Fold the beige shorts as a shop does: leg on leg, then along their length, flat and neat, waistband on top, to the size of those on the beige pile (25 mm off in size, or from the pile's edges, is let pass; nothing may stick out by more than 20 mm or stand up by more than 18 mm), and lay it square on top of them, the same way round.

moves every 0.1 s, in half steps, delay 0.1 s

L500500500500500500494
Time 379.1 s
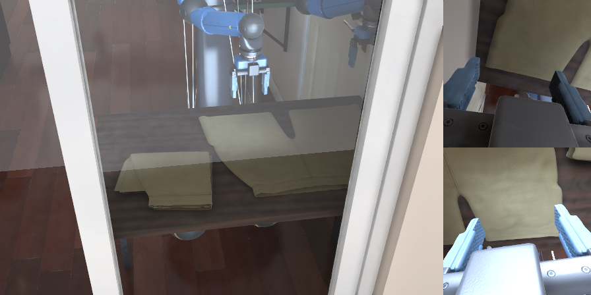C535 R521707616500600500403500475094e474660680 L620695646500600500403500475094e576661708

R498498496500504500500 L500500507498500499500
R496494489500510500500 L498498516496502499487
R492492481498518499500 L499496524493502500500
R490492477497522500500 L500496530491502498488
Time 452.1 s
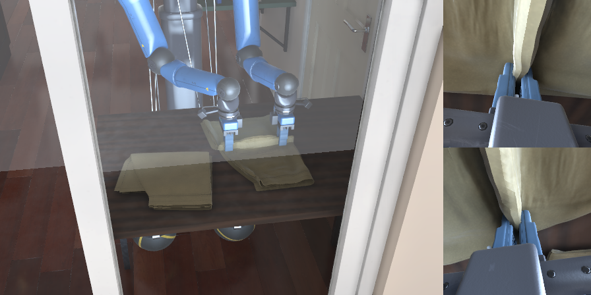C535 R505760613501600499519499402011e444703666 L552760623500600499481501598011e524712697

hold
R498506503502500501495
R499506502502500501495
R497506500502500501495
hold
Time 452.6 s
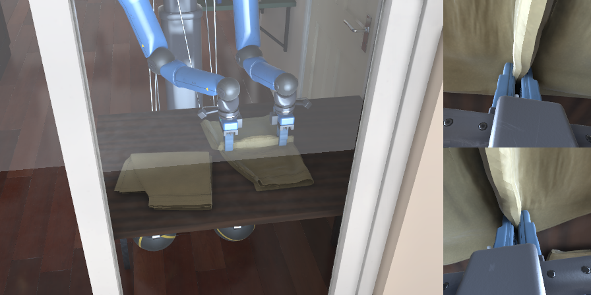C535 R505760613501600500519500402009e444703666 L552760623501600500481500598011e524712697

hold
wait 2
R499502502 L500498500
R499496502 L500492500
R497490500 L501488498
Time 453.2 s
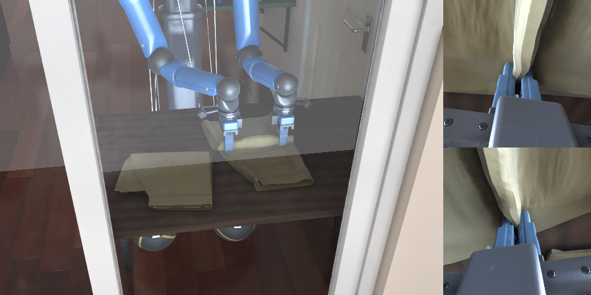C535 R505760613501600500519500402009e444703666 L552760623500600500481500598011e524712697

R497486500499500502500 L501484498
R499482502 L500480500499500502500
R500478500498498499500 L500478500497500500500
R501476498 L500476500
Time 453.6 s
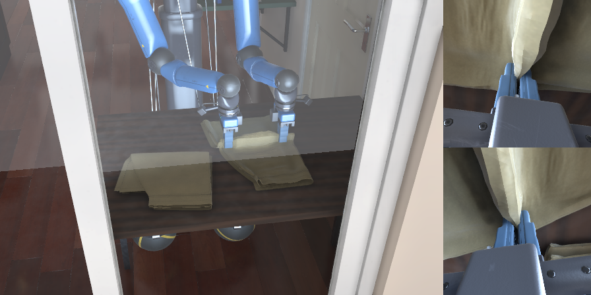C535 R504756613500600499519499402009e444703666 L552756622500600499481501598008e524712697

R500476500497500500500 L500476500498500499500
R501474498 L500474497497500500500
R498472499497500500500 L500472497497500500500
R500468497496500499500 L501468498496500499500
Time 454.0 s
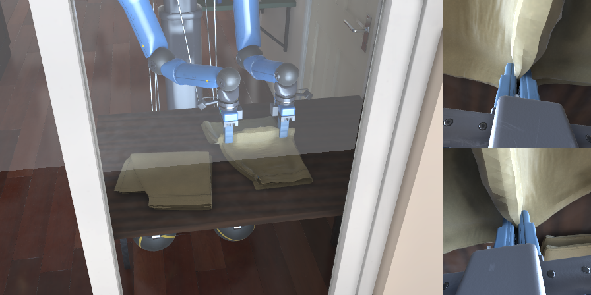C535 R505751613500600498519498402009e444703667 L552751622500600497481503598008e524712696

R500468497494500498500 L501468498494500498500
R500466497491500498500 L501466498491500498500
R500464497488500499500 L500464497490500497500
R501462496487500498500 L501462496490500497500
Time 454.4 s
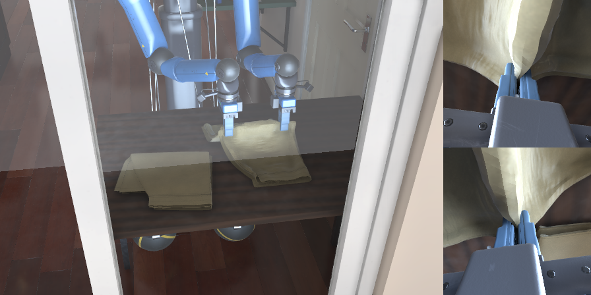C535 R504743612502600492519492402009e444703667 L552743622502600492481509598008e524712697

R502460494487500498500 L502460494487500498500
R502460494485500496500 L500458493484500498500
R500458493484500498500 L500458493484500498500
R500458493484500498500 L500458493485500496500
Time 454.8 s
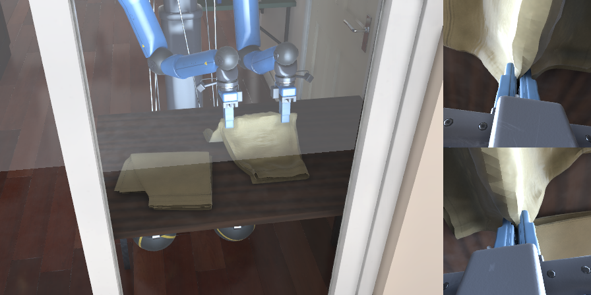C535 R505735611504598481519481404008e444704669 L552734620503598481481519596008e524712698

R500458493485500496500 L500458493485500496500
R500458493485500496500 L500458493485500496500
R502458491487500498500 L502456491485500496500
R500458490487500498500 L502458491487500498500
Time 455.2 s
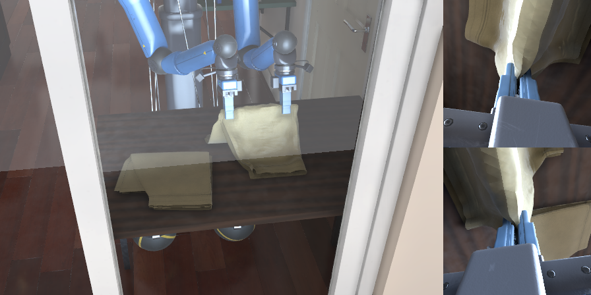C535 R505725609506595470518470406008e444704670 L552725618506595470481530593008e524712698

R500458490487500498500 L501458488487500498500
R501458488488500499500 L500458487487500498500
R500460487488500499500 L500458487490500497500
R499460484487500498500 L501460486490500497500
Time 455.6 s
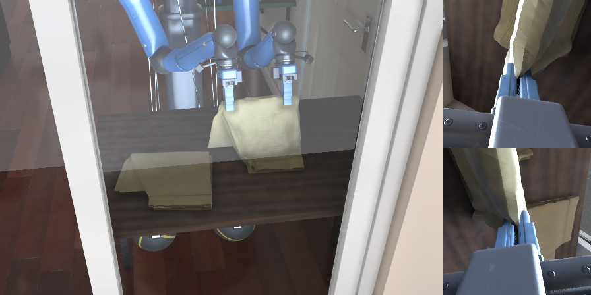C535 R505716607507592462517461410008e446703670 L552716616508592461482539590008e524712697

R501460486488500499500 L501460486488500499500
R501460486488500499500 L501460486488500499500
R499462484490500497500 L499462484490500497500
R499464484490500497500 L499464484490500497500
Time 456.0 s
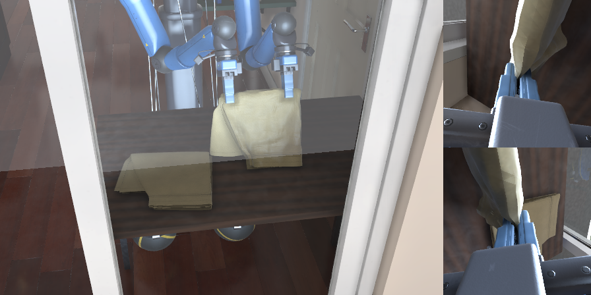C535 R505707603509588454517453413008e447702669 L553707612509588454482547587008e526711693

R499464484491500498500 L499464484490500497500
R499466484491500498500 L499466484491500498500
R499470484491500498500 L499468484491500498500
R499472484491500498500 L501470486491500498500
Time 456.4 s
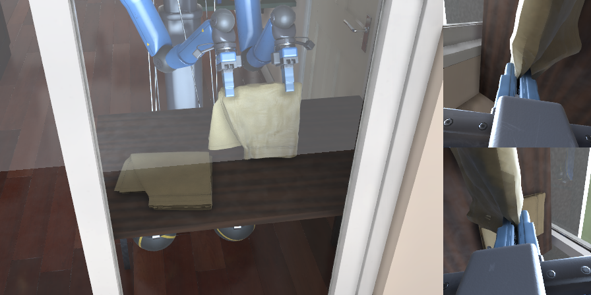C535 R505700600510585449516448416008e449701667 L552700609510585448483553583008e527710689

R498472486491500498500 L500472487494500498500
R498474489493500500500 L500474487494500498500
R498476489494500501500 L498476489494500498500
R498480489496500499500 L499480492494500498500
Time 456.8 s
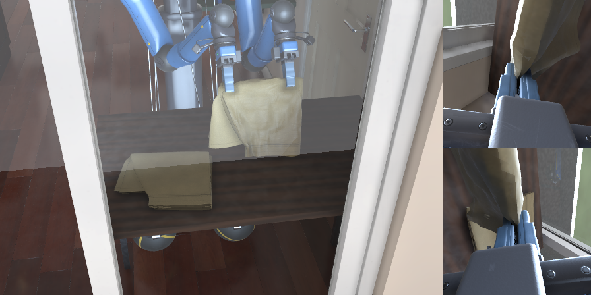C535 R505694597511582444516443419008e451699666 L552694606511582444484557581008e528708685

R499484492496500499500 L500482493496500499500
R501490496
R500494500 L500496500
R499498502
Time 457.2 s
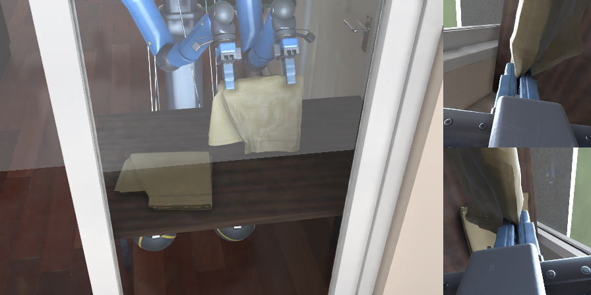C535 R505692595511581443516441420008e452698664 L552692604512581443484559580008e529708683

R499500502498500499500 L500498500
hold
hold
hold
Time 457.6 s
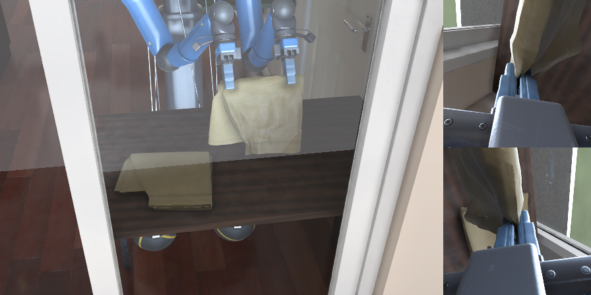C535 R505692595512581442516441421008e452699665 L552691604512581443484558580008e529708683

hold
hold
hold
hold
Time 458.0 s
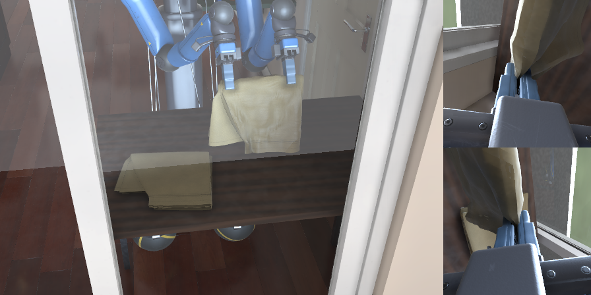C535 R505692595512581442516441421008e452699665 L552692604512581443484558580008e529708683

hold
hold
hold
hold
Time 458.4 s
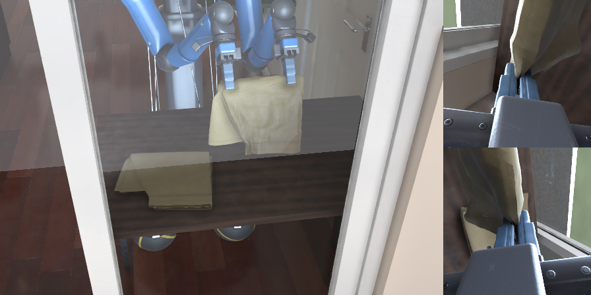C535 R505692595512581442516441421008e452699665 L552692604512581443484558580008e529708683

hold
hold
hold
hold
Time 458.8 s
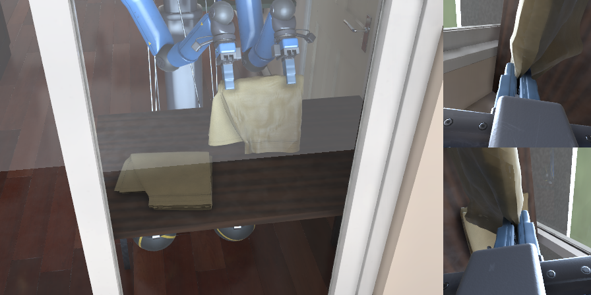C535 R505692595512581442516441421008e452699665 L552692604512581443484558580008e529708683

hold
hold
hold
hold
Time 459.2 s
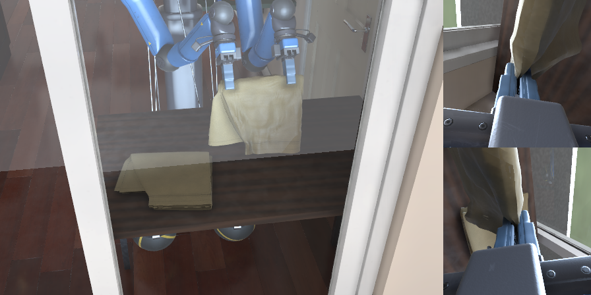C535 R505692595512581442516441421008e452699665 L552692604512581443484558580008e529708683

hold
hold
hold
hold
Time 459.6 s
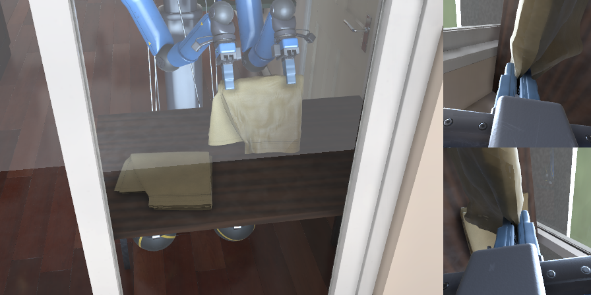C535 R505692595512581442516441421008e452699665 L552692604512581443484558580008e529708683

hold
hold
hold
hold
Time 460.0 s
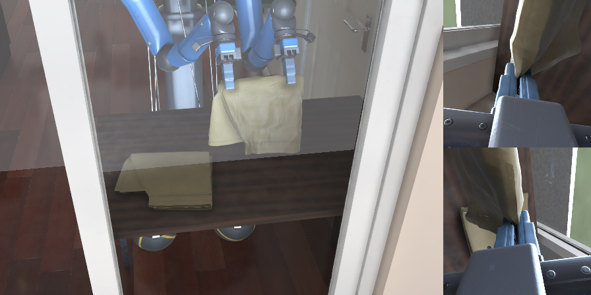C535 R505692595512581442516441421008e452699665 L552692604512581443484558580008e529708683

hold
hold
hold
hold
hold
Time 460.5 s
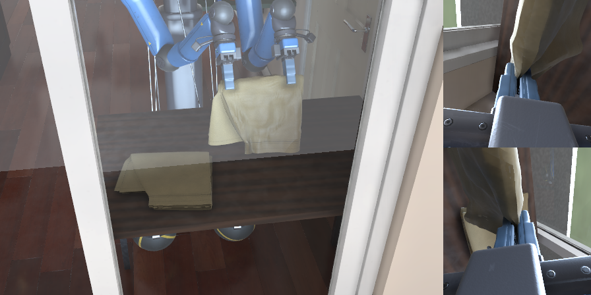C535 R505692595512581442516441421008e452699665 L552692604512581443484558580008e529708683

hold
hold
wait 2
R487496490 L487498490497502500500
R474496481499502502500 L476498479
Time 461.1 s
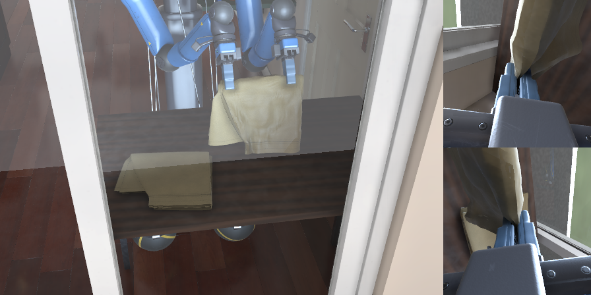C535 R505692595512581442516441421008e452699665 L552692604512581443484558580008e529708683

R468498476498504499500 L469496472498502499500
R466498475498504499500 L467496467498504499500
R465496473497504500500 L467496467
R463496472497504500500 L465496466500504500500
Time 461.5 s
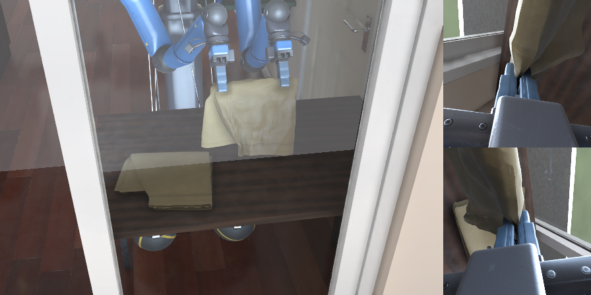C535 R499691590511581442514441421008e449699663 L546691598510581442486559579008e527707680

R463496472498504499500 L464496465498504499500
R461496468499504502500 L462496464497504500500
R458498466499504502500 L461496463497504500500
R457498467498504499500 L459496461497504500500
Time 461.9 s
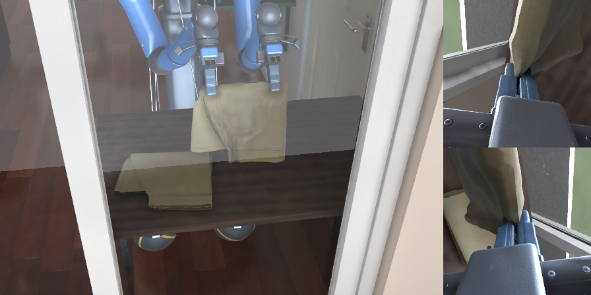C535 R490691583508580441512440421008e445699660 L538691590509580441488560579008e524705676

R457496467497504500500 L457498460497504500500
R455496466497504500500 L457498460498504499500
R455498466497504500500 L457496460498504499500
R455498466497504500500 L456496459497504500500
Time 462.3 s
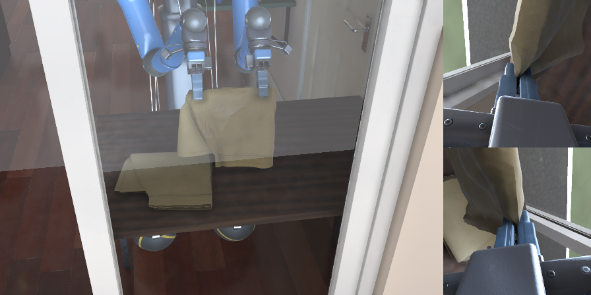C535 R481691576507580440509440421008e441699656 L529691581507580440491560579008e520703671

R457498465497504500500 L456496459496504499500
R457498465497504498500 L457498460497504500500
R455498466497504498500 L459496461497504500500
R455498466497504500500 L458496463
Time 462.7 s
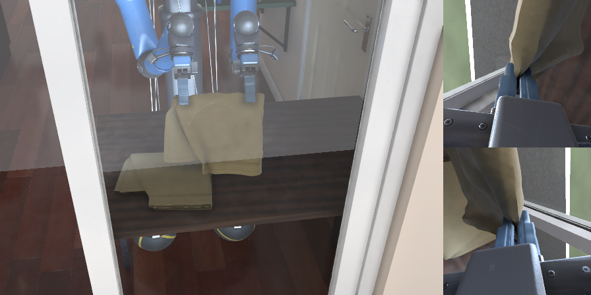C535 R471691568506579439507438421008e437699653 L519691572505579439493561579008e516700666

R458496466 L459496464496502499500
R460496467497502500500 L461498465
R460498467 L461498465
R461498468497500500500 L461498465
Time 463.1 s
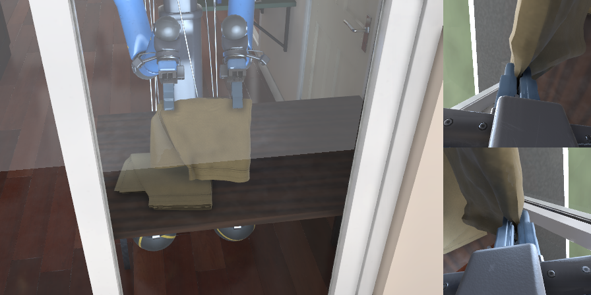C535 R461690560504578438505438422008e433699650 L510691564505578438494563578008e512696661

R461498468497500500500 L461498465496500499500
R460500467496500499500 L460498467
R458502469 L460500467
R458502469 L461502468497502500500
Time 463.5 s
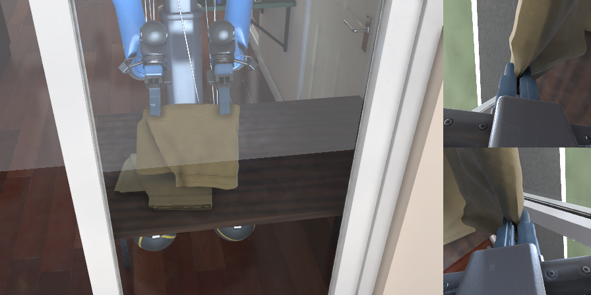C535 R452691553505577437506436423008e429698647 L501691556505577437494564577008e508693657

R461502468497502500500 L463502469
R464502468 L464502471496500499500
R466504472496500499500 L468502473
R470504477496500499500 L470504477497500500500
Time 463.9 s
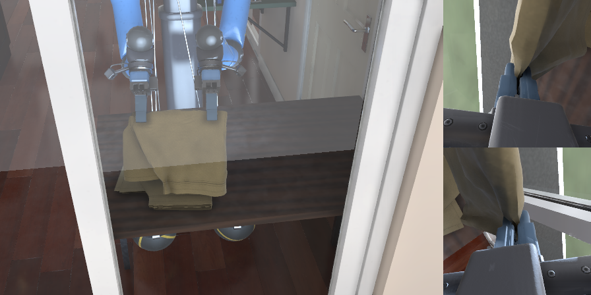C535 R444692546504576436505436424008e425697644 L492692549505576435495565576008e504689653

R474506481 L474504481
R480506483497500500500 L479506484496500499500
R485506486496500499500 L487506488
R490506490 L492506491
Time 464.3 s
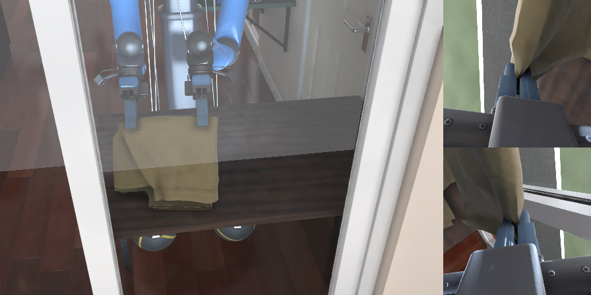C535 R438693541505575434505434425008e422696643 L486693544505575434494566575008e501686652

R494508495497500500500 L495506494496500499500
R495510496496500502500 L496510495
R497514498 L497514498497500500500
R498514496496502499500 L497514498497500500500
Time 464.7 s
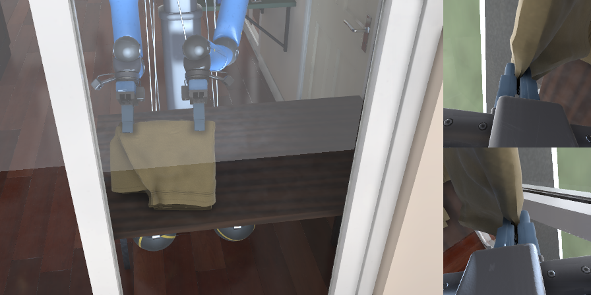C535 R436696539505574433505433426008e421697643 L485696542505574433495567574008e500686652

R498516496 L498518496496502499500
R497518498496500499500 L500520497
R498520499 L500520500497500500500
R498518499497500500500 L498516499
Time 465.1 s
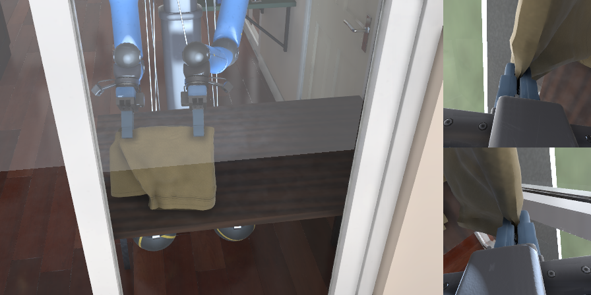C535 R436700538505572431505431428008e420699646 L484700541505573431495569572008e500687653

R498516499497500500500 L498516499496500499500
R500516500497500500500 L500516500
R500516500497500500500 L502518501
R500514500 L500514500
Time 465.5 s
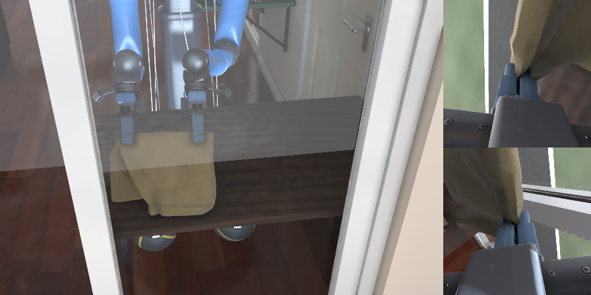C535 R435704537505571430505430429008e420700648 L484704541505571430495570571008e500689655

R499508502
R499500502498500499500
hold
hold
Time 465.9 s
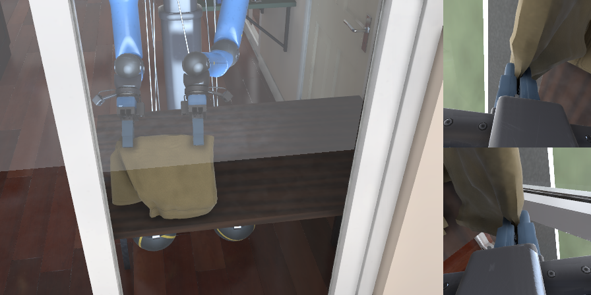C535 R435706537505571430505429429008e419701649 L484706541505571430495570571008e501690655

hold
hold
L502498501
R502496501
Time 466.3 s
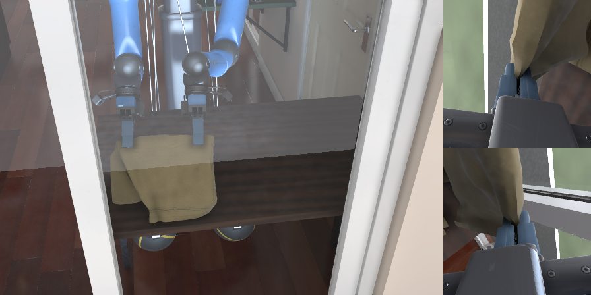C535 R435706537505571430505429429008e419701649 L484706541505571430495570571008e501690655

hold
hold
R499498502
hold
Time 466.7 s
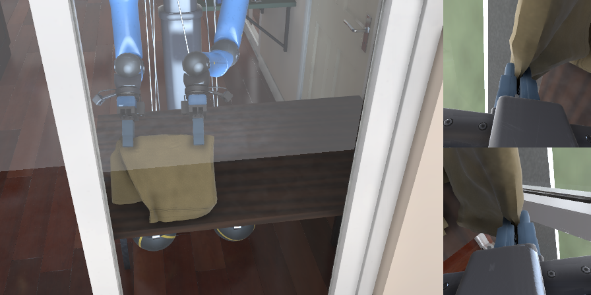C535 R436706537505571430505429429008e420701649 L484706541505571430495570571008e501690655

hold
hold
L502498501
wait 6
R499504502497500500500 L500504503497500500500
R499510502 L500510503496500499500
R500512503497500500500 L500512503
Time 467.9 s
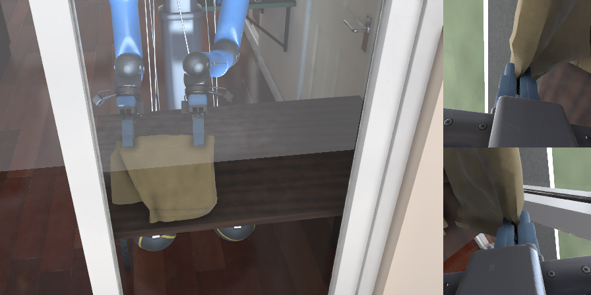C535 R436706537505570429505429430008e419701649 L484707541505571429495571571008e501690656

R499512504 L499512504497500500500
R498514506496502499500 L501514506496500499500
R498512506 L500512507
R500510507497500500500 L500510507497500500500
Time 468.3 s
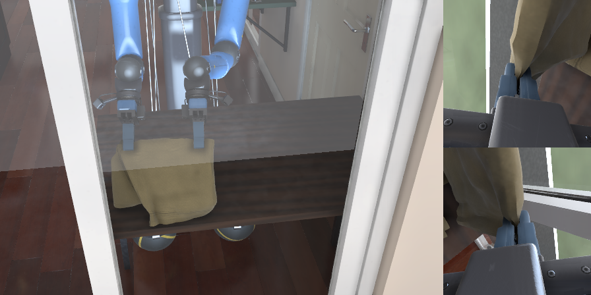C535 R435710538505569428505428431008e419703652 L484710541505569428495572569008e501692658

R500508510497500500500 L500508510497500500500
R499506512496500499500 L500508513
R498506516 L498506516496500499500
R499506522497500500500 L499504522
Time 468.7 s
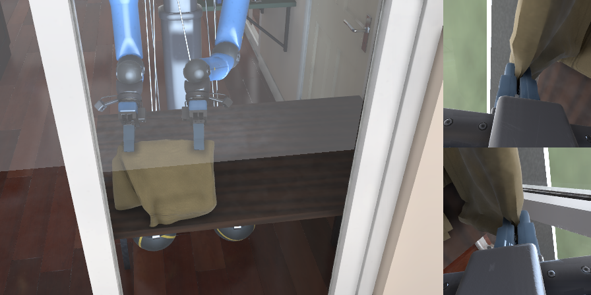C535 R435712540505568427505426432008e419704655 L484712543505568427495573568008e502694660

R499504524 L499504524
R498504526497500500500 L498504526498500499500
R496504525 L498506526
R496506525497500500500 L499506524497500500500
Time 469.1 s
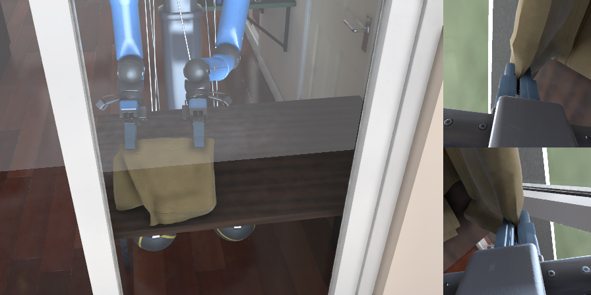C535 R435713545505567426505425434008e418707660 L484714548505567426495574567008e502698665

R498506523496500499500 L499506524496500499500
R498508523 L498508523496500499500
R499510522497502500500 L499508522
R499510522496502499500 L500510520497500500500
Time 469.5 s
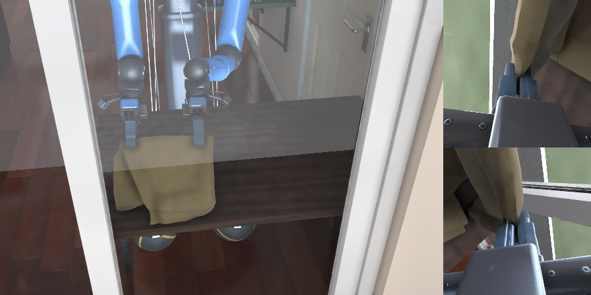C535 R435715550506565424505424435008e417709666 L483715553505565424496576565008e503701671

R498512519496500499500 L498512519496500499500
R498510519 L498512519496500499500
R498512519497500500500 L498512519496500499500
R500512517494500501500 L500512517
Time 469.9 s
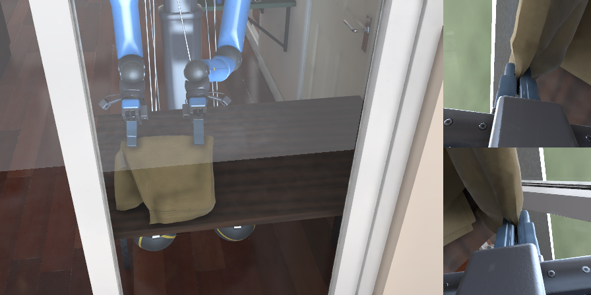C535 R434718554506564423504423436008e416711672 L483718558505563423496577563008e504704676

R498512516 L500512517496500499500
R499510514496500499500 L501512516
R499512514 L499510514497500500500
R499512514497500500500 L500510513497500500500
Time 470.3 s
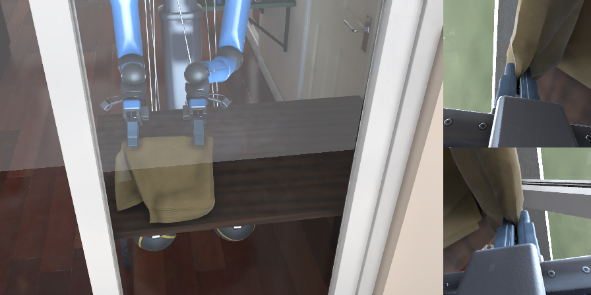C535 R434721558506561421504421439008e415712678 L483721561505561421496579561008e505706680

R499510512497500500500 L499510512
R498504506
R499500502 L500500503498500499500
hold
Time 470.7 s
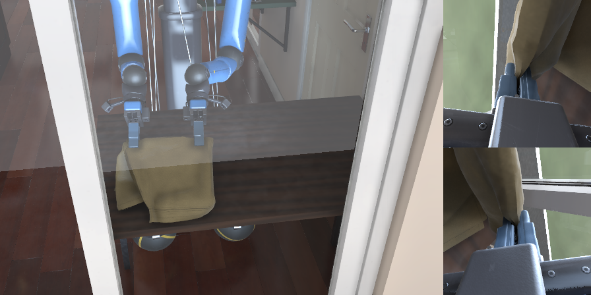C535 R434723560506560420505420440008e414713681 L483723563505561421496579561008e505708683

hold
hold
hold
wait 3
R500504507497500500500 L500504507497500500500
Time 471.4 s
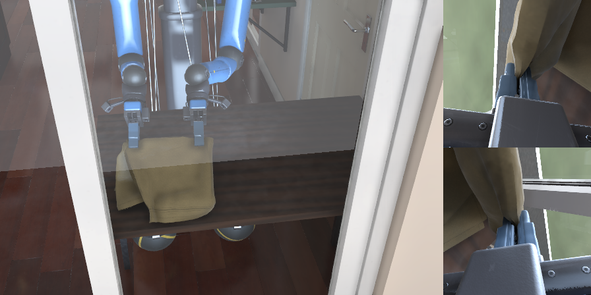C535 R434723560506560421505420440008e414713681 L483723563506560420496580560008e505708683

R499510514496500499500 L500510513
R498512519496502499500 L500514517496500499500
R498512519496502499500 L498514519493500500500
R498518519494500501500 L499516522
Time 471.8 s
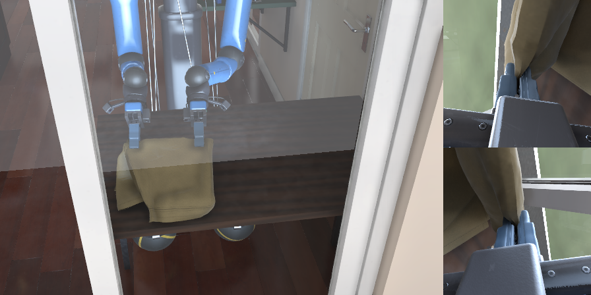C535 R434726563505559419504419441008e413714685 L482726566505558419496581558008e506709686

R498518519493500500500 L499516522496500499500
R498520523493500500500 L499520522493500500500
R498520523493500500500 L499520522493500500500
R499520524493500500500 L499522524493500500500
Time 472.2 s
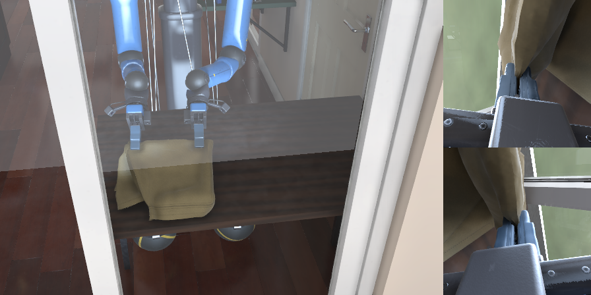C535 R434730568506555417504416445008e412714692 L482730571506555417496583555008e508711692

R499520524493500500500 L498522526493500500500
R499522524493500500500 L499520524493500500500
R498522523493500500500 L499520524493500500500
R498520523493500500500 L498520523493500500500
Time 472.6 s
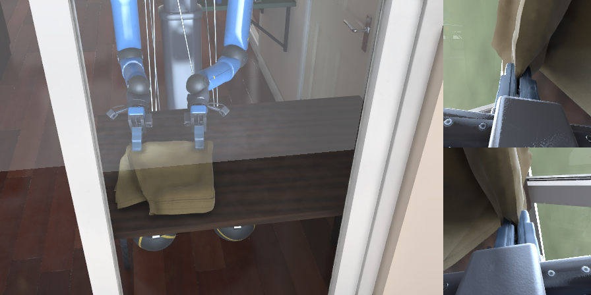C535 R434735573506551414504414449008e410714699 L482735576506551414496586551008e510713699

R498520523493500500500 L498520523494500498500
R498520523493500500500 L500520523494500498500
R499520522494500498500 L499520522493500500500
R498518519494500498500 L499518522493500500500
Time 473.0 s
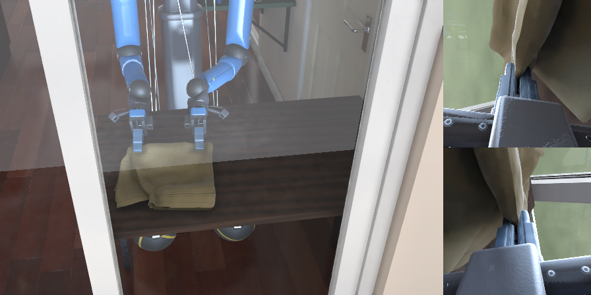C535 R433740578506546412503411454008e408714706 L482740581506547412497588547008e512714705

R498516519493500500500 L498516519493500500500
R498514519493500500500 L500516517493500500500
R498514519494500501500 L500514517
R499512514494500501500 L498512516496500499500
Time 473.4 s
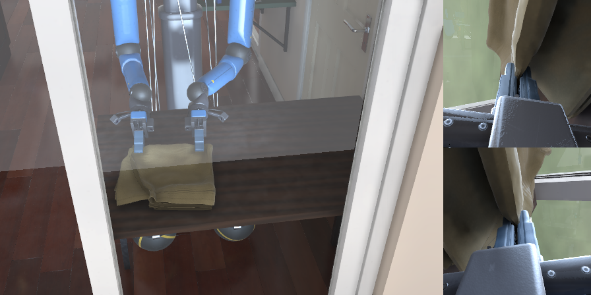C535 R433744582507542410503409458008e406713711 L481744585506542410497591542008e514714709

R499512514496500499500 L499512514496500499500
R499510512496500499500 L500510513496500499500
R498508509496500499500 L500506510496500499500
L501504506497500500500
